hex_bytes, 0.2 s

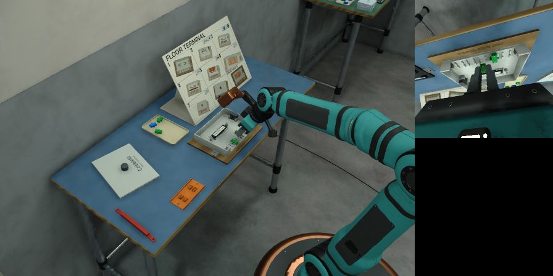R 124 950 1046, -39 88 29, -60 0 -80, 12. Camera 1010, 0 69 73, 100 0 0

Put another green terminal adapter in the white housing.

8137F982A800800800F0A
